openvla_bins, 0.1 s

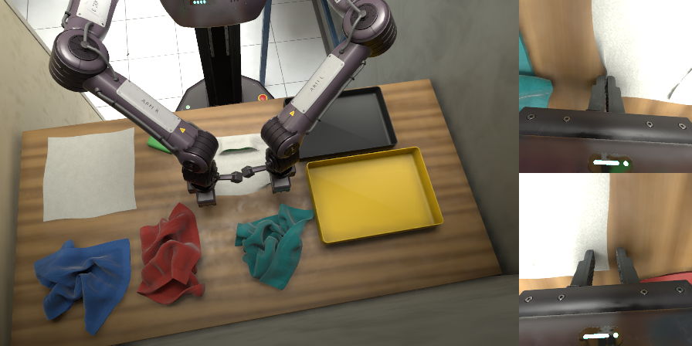R -148 62 1031, -4 33 94, 15 94 -32, 30. L 48 26 1051, -4 33 94, -15 -93 32, 2. Base. Camera 1012, 3 -33 -94

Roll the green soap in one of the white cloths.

128 127 127 128 128 128 70 128 128 128 128 128 128 12 128 128 128
